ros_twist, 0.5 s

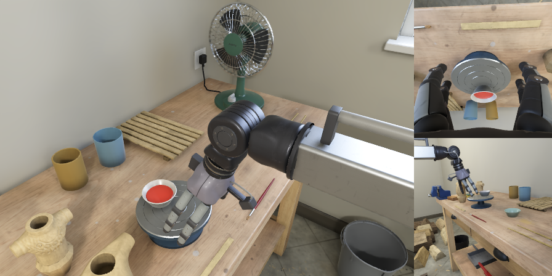R 648 588 986, 23 22 -95, -70 71 0, 126, tips 18 -74 147, 18 74 147, -18 74 147, -18 -74 147. Camera 223 650 1463, 81 -15 -56, -18 -98 1

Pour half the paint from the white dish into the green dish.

twist: {linear: {x: 0.045, y: 0.043, z: 0.000}, angular: {x: 0.00, y: 0.00, z: 0.00}}
gripper: {position: 0.110}
thumb: {thumb_x: 0.000, thumb_y: 0.025, thumb_z: 0.000}
index: {index_x: 0.000, index_y: -0.025, index_z: 0.000}
middle: {middle_x: 0.000, middle_y: -0.025, middle_z: 0.000}
ring: {ring_x: 0.000, ring_y: 0.025, ring_z: 0.000}
